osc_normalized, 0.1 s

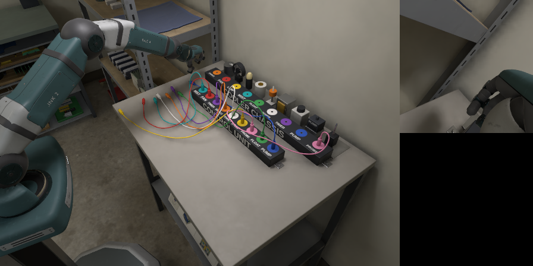R 700 460 921, 19 21 -96, 84 47 27, 20, tips 17 22 107, 17 70 108, 7 44 74. Base. Camera 349 -540 1537, 23 69 -69, 92 -38 -8

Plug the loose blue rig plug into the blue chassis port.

[-0.012, -0.019, -0.001, 0.005, 0.039, -0.032, 0.75, -0.004, -0.019, 0.001, -0.001, -0.006, -0.004, 0.000, 0.000, 0.000, 0.000, 0.000, 0.000]
